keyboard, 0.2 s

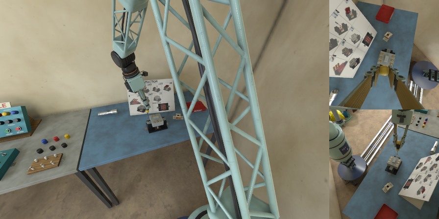R -125 483 680, 22 96 16, 44 5 -89, 31. Base. Head -20 38. Camera 725, 0 61 79, 100 0 0

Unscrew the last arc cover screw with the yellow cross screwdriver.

> d1 w1 q18 x31
